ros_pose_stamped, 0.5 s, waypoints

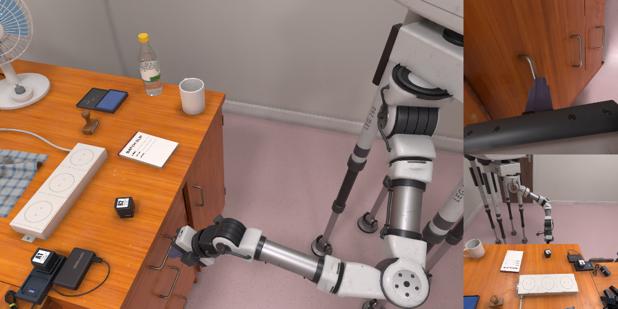R 806 -135 642, 50 -50 -71, -51 50 -71, 0. Camera 887 336 1486, -34 -61 -72, -87 49 -1
pose: {position: {x: 0.8060, y: -0.1350, z: 0.6425}, orientation: {x: -0.356, y: 0.853, z: -0.355, w: 0.142}}
gripper: {position: 0.0000}

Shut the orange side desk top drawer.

pose: {position: {x: 0.8168, y: -0.1438, z: 0.6405}, orientation: {x: -0.356, y: 0.855, z: -0.350, w: 0.144}}
